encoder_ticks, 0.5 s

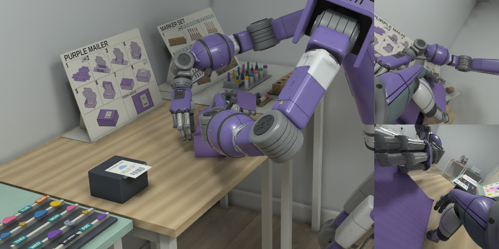R joints 94 15 -84 60 111 -64 -62, 512 48 842, -14 4 -99, -13 99 5, 54, tips 15 12 124, 24 82 125, 7 81 125, -10 40 66. L joints 46 53 -50 109 144 -39 -33, 350 24 936, -47 -83 -29, -79 55 -28, 78, tips 15 0 125, 24 -93 126, 6 -94 126, -10 -40 66. Torso joints 435. Base. Camera -145 1705 1548, 35 -87 -36, -93 -35 -5
3112,2216,1094,2733,3308,1325,1343,54,15,12,124,24,82,125,7,81,125,-10,40,66,2567,2654,1474,3293,3685,1602,1673,78,15,0,125,24,-93,126,6,-94,126,-10,-40,66,435,0,0,2048

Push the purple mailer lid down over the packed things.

3109,2227,1094,2756,3306,1318,1336,54,15,13,124,24,82,125,6,81,125,-10,40,66,2571,2649,1464,3304,3683,1625,1703,46,16,-25,124,23,-77,126,6,-78,125,-10,-41,64,435,0,0,2048
